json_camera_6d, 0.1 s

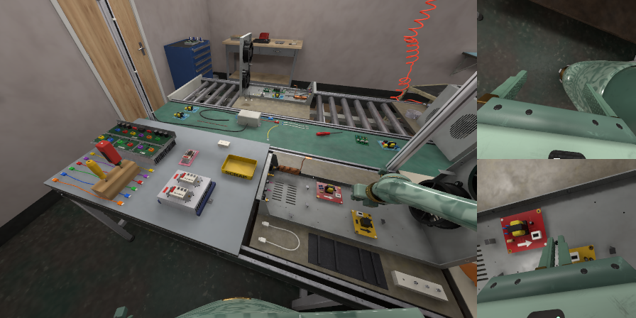R 501 165 678, 12 36 92, 95 22 -21, 8. L -328 577 550, 9 39 91, 97 15 -17, 110. Base. Head -2 45. Camera 1471, 0 -71 -71
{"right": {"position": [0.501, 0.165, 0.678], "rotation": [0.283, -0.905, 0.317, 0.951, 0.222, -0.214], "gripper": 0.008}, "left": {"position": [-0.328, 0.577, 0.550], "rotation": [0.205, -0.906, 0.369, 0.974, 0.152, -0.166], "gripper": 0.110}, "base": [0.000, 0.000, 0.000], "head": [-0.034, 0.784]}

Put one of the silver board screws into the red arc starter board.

{"right": {"position": [0.494, 0.134, 0.715], "rotation": [0.283, -0.907, 0.311, 0.950, 0.221, -0.218], "gripper": 0.004}, "left": {"position": [-0.328, 0.577, 0.550], "rotation": [0.205, -0.907, 0.369, 0.974, 0.152, -0.166], "gripper": 0.110}, "base": [0.000, 0.000, 0.000], "head": [-0.034, 0.784]}
